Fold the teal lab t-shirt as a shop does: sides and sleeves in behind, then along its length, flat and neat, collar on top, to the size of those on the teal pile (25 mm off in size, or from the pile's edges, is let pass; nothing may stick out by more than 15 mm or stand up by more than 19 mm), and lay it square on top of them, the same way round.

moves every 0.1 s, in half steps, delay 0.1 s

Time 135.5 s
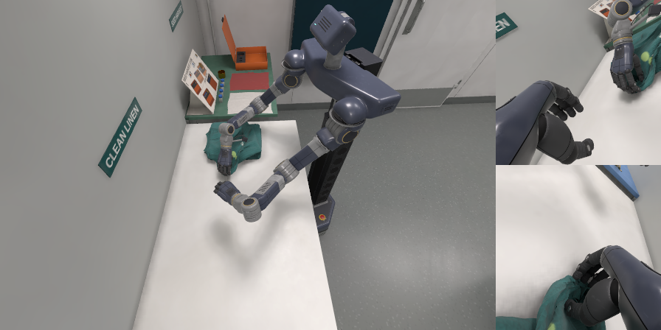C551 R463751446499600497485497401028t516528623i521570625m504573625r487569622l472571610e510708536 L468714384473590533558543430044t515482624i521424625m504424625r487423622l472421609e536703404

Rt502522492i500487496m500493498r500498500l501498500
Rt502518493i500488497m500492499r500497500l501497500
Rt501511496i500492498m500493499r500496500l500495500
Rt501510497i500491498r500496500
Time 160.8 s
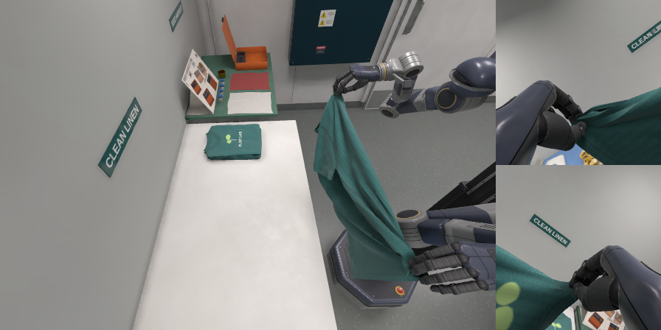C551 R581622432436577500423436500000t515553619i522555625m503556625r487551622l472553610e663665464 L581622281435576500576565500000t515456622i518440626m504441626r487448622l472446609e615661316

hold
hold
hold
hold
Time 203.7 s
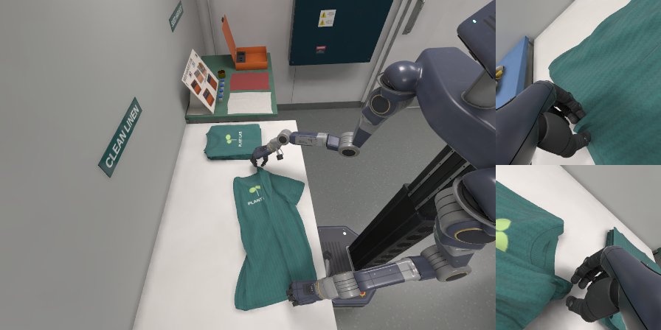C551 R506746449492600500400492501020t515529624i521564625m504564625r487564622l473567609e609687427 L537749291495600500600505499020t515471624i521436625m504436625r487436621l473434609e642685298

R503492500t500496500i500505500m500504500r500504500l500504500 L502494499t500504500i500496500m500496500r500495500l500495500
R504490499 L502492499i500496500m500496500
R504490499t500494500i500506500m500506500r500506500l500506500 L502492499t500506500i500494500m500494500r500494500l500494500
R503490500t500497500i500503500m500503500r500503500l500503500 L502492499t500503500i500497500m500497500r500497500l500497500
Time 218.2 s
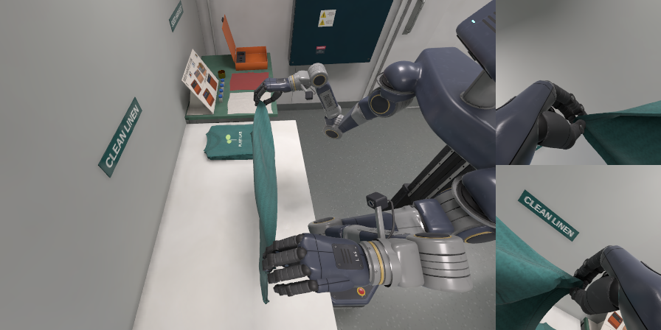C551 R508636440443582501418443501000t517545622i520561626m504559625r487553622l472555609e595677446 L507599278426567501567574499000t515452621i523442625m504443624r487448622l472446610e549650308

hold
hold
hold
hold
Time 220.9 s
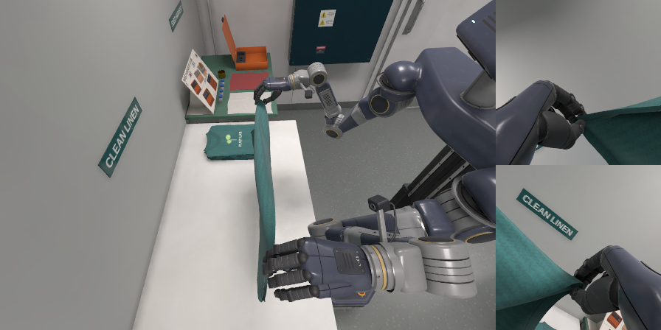C551 R508636443443582501418443501000t517545622i520561626m504559625r487553622l472555609e596677447 L507598277426567501567574499000t515452621i523442625m504443624r487448622l472446610e548649307

R503498498 L503498498
L505498496e498496507
hold
R504498499
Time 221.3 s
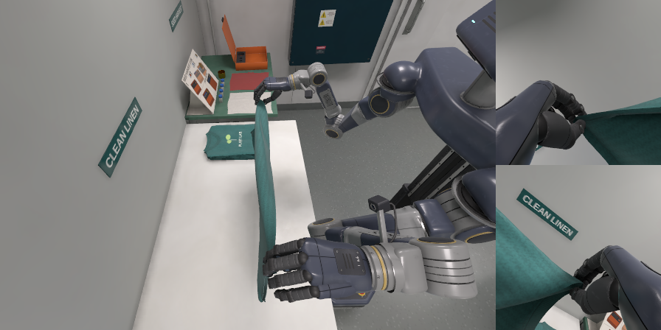C551 R508636442443582501418443501000t517545622i520561626m504559625r487553622l472555609e596677447 L507598276426567501567574499000t515452621i523442625m504443624r487448622l472446610e548649307

hold
hold
hold
hold
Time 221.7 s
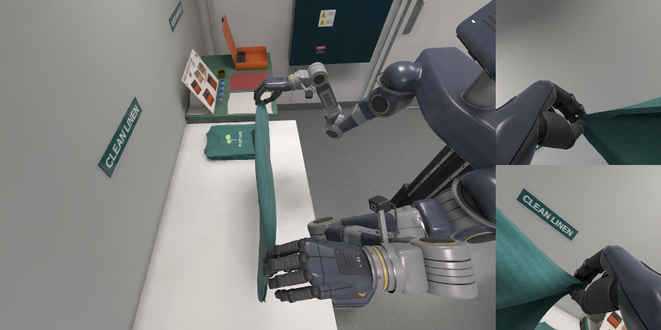C551 R508636442443582501418443501000t517545622i520561626m504559625r487553622l472555609e596677447 L507598276426567501567574499000t515452621i523442625m504443624r487448622l472446610e548649307

hold
hold
hold
hold
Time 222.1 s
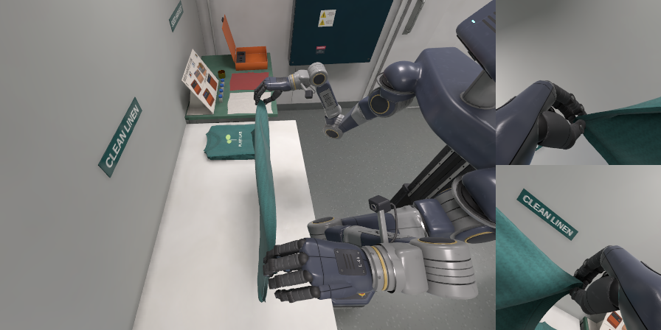C551 R508636442443582501418443501000t517545622i520561626m504559625r487553622l472555609e596677447 L507598276426567501567574499000t515452621i523442625m504443624r487448622l472446610e548649307

hold
hold
hold
hold
hold
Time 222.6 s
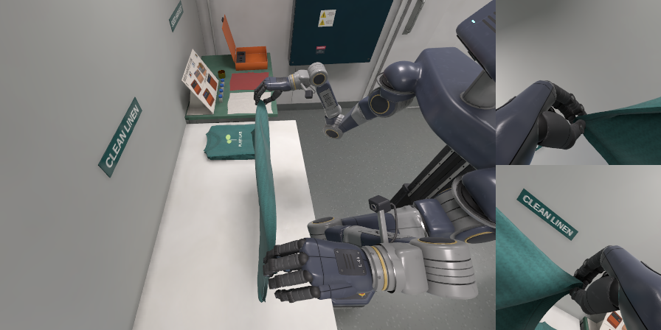C551 R508636442443582501418443501000t517545622i520561626m504559625r487553622l472555609e596677447 L507598276426567501567574499000t515452621i523442625m504443624r487448622l472446610e548649307

hold
hold
hold
hold
hold
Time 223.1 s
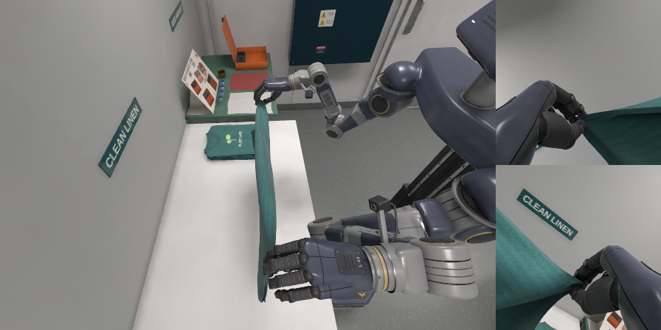C551 R508636442443582501418443501000t517545622i520560626m504559625r487553622l472555609e596677447 L507598276426567501567574499000t515452621i523442625m504443624r487448622l472446610e548649307

hold
R483496501 L483498501
R463494501500500503500 L464496502500500503500
R450496500e477484513 L450496503
R444496502500500503500 L444496502
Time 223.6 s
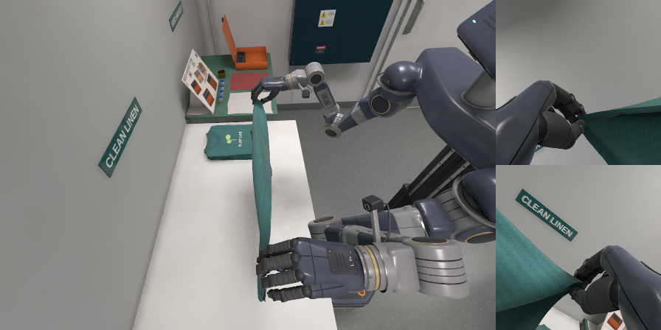C551 R502636442442581500419442501000t517545622i520560626m504559625r487553622l472555609e592675448 L501598277425566501566575499000t515452621i523442625m504443624r487448622l472446610e549650309

R440494503 L441496502500500503500
R437494503501500504500 L436494501501498504500
R432494504 L431496502
R430496503501500504500 L430496503500500503500
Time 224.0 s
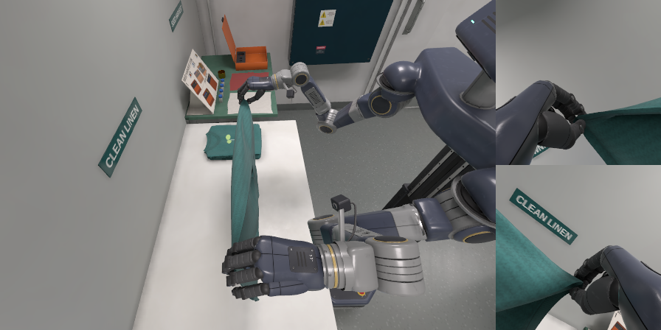C551 R490635443441581500419441501000t517545622i520561626m504559625r487553622l472555609e587671450 L488597277425566501566575499000t515452621i523442625m504443624r487448622l472446610e549650310

R424496503 L426496501
R422498504501500504500 L423498501500500503500e493486508
R422498504 L421498502
R422498504499502506500e459466499 L422498504
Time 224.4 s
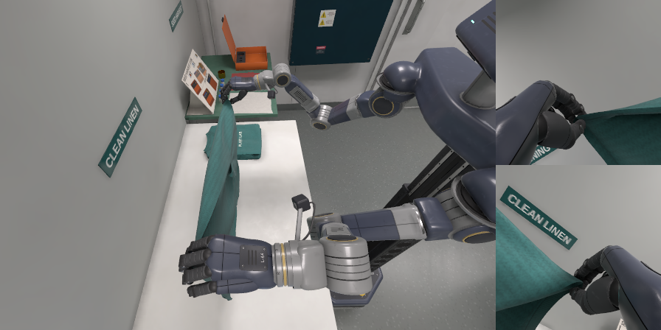C551 R472635444440580500420440500000t517545622i520561626m504559625r487553622l472555609e578666450 L471597278424565501565576499000t515452621i523442625m504443624r487448622l472446610e548647311

R422498504 L424498503
R422500504 L424500503
R424502503501500504500 L426502501500498503500
R427502503 L427502500
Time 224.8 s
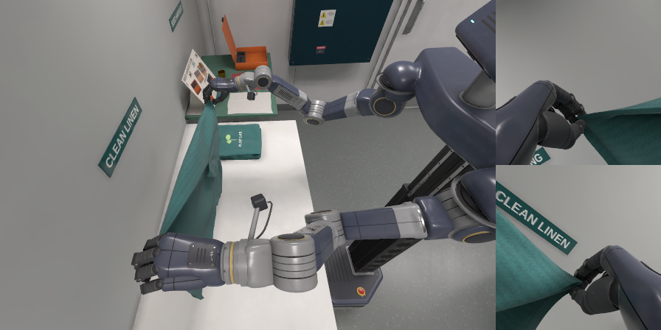C551 R454635445438579500421438501000t517545622i520561626m504559626r487553622l472555609e569658450 L453597280424565501565576499000t515452621i523442625m504443624r487448622l472446610e545642310

R430504503 L431502502
R435504504 L436502501
R441504505501502504500 L442504499
R445502504 L447502500
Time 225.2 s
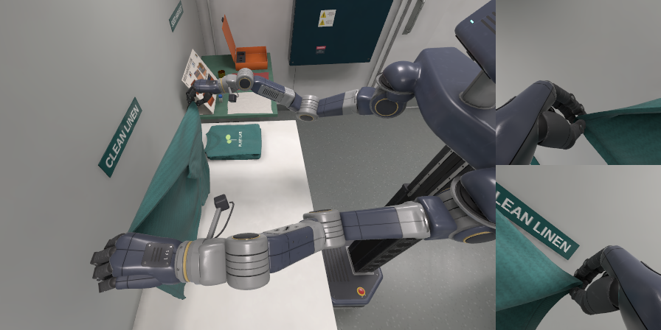C551 R437637446438578500422438500000t517545622i520561626m504559625r487553622l472555609e560649446 L436599280424565501565576499000t515452621i523442625m504443624r487448622l472446610e543635307

R451502502500500503500 L453502501
R461502502 L462502499
R480500500 L482500499
R497498500 L499496498
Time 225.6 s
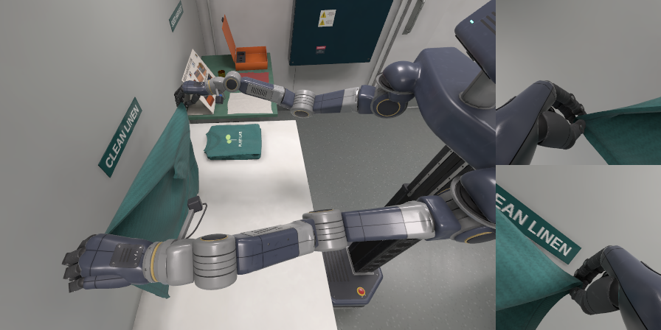C551 R425638447436577500423436500000t517545622i520561626m504559626r487553622l472555609e553640442 L424600281424565501565576499000t515452621i523442625m504443624r487448622l472446610e541628304

L506496498
hold
hold
hold
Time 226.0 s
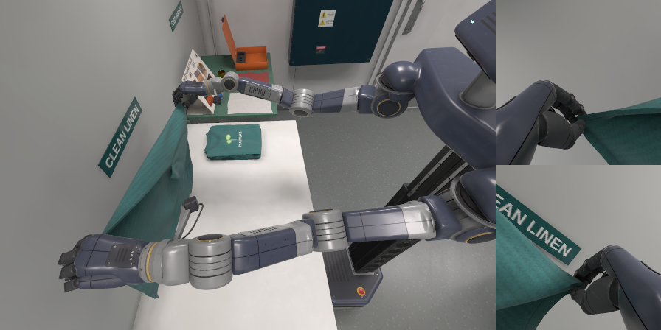C551 R425638447436577500423436500000t517545622i520561626m504559626r487553622l472555609e552639441 L424600281423564500564577499000t515452621i523442625m504443624r487448622l472446610e541627303

hold
hold
hold
hold
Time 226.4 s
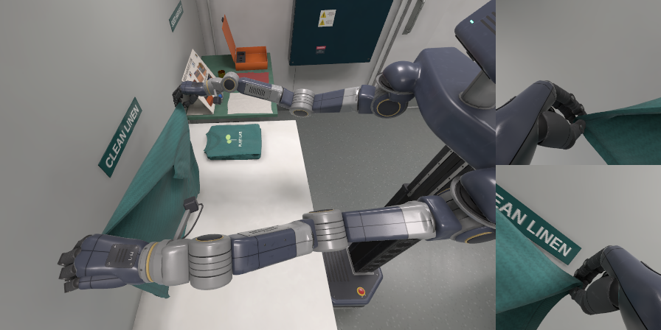C551 R424638447436577501423436501000t517545622i520561626m504559626r487553622l472555609e552639441 L423600281423564500564577499000t515452621i523442625m504443624r487448622l472446610e541627303

hold
hold
hold
hold
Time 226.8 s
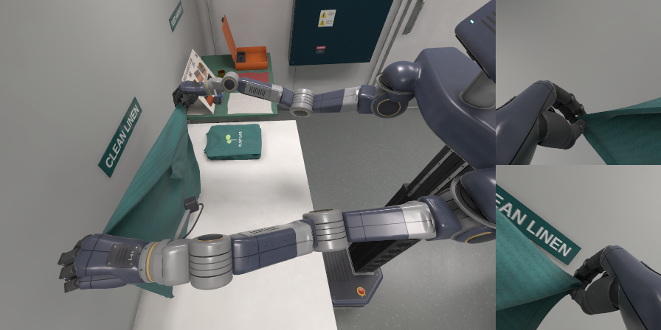C551 R425638447436577501423436501000t517545622i520561626m504559626r487553622l472555609e552639441 L424600281423564500564577499000t515452621i523442625m504443624r487448622l472446610e541627303

hold
hold
hold
hold
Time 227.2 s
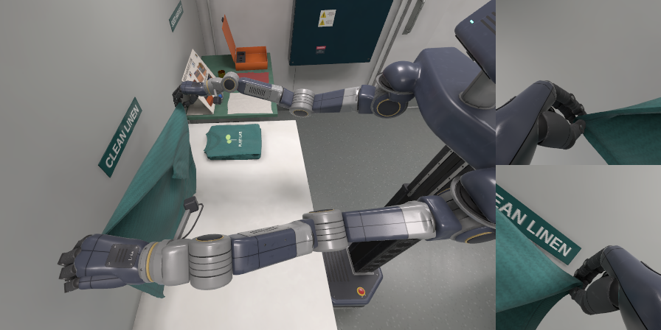C551 R424638447436577501423436501000t517545622i520561626m504559626r487553622l472555609e552639441 L424600281423564500564577499000t515452621i523442625m504443624r487448622l472446610e541627303

hold
hold
hold
hold
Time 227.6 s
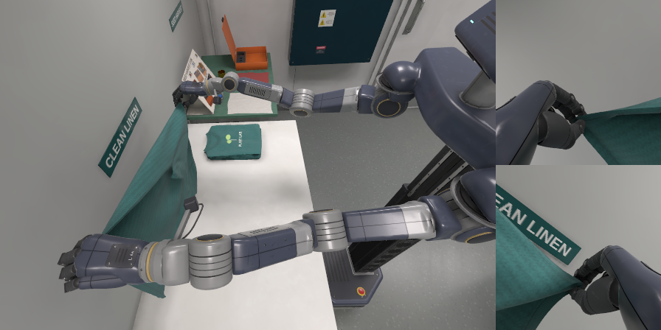C551 R425638447436577501423436501000t517545622i520561626m504559626r487553622l472555609e552639441 L424600281423564500564577499000t515452621i523442625m504443624r487448622l472446610e541627303

hold
hold
hold
hold
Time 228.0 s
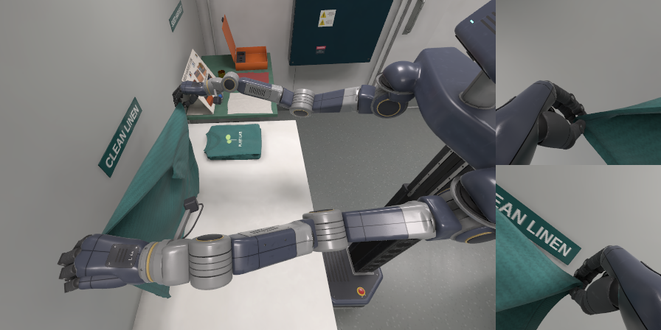C551 R425638447436577501423436501000t517545622i520561626m504559626r487553622l472555609e552639441 L424600281423564500564577499000t515452621i523442625m504443624r487448622l472446610e541627303

hold
hold
hold
hold
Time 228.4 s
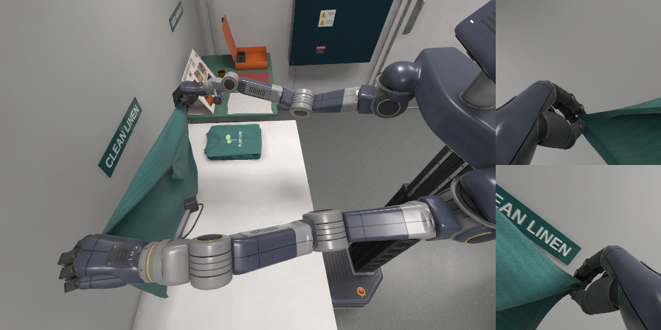C551 R425638447436577501423436501000t517545622i520561626m504559626r487553622l472555609e552639441 L424600281423564500564577499000t515452621i523442625m504443624r487448622l472446610e541627303

hold
hold
hold
hold
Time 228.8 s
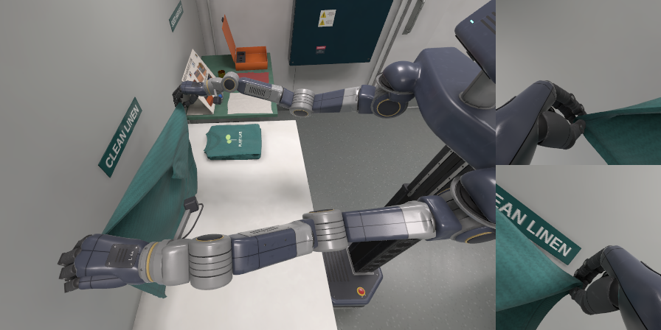C551 R425638447436577501423436501000t517545622i520561626m504559626r487553622l472555609e552639441 L424600281423564500564577499000t515452621i523442625m504443624r487448622l472446610e541627303

hold
hold
hold
hold
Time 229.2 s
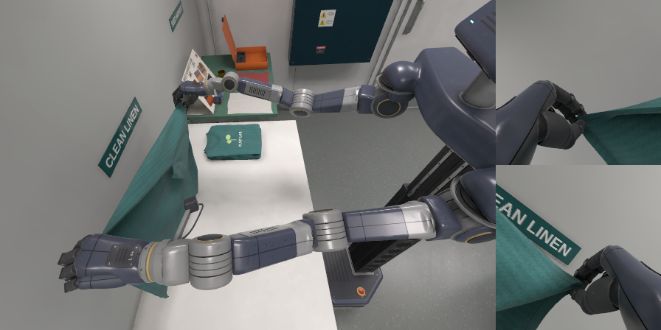C551 R425638447436577501423436501000t517545622i520561626m504559626r487553622l472555609e552639441 L424600281423564500564577499000t515452621i523442625m504443624r487448622l472446610e541627303

hold
R513514498 L512514499502500499500
R520530497499500498500 L519530498500500497500
R524540499 L523540500499500496500e505530514
R524540499500500497500 L526540501499500496500
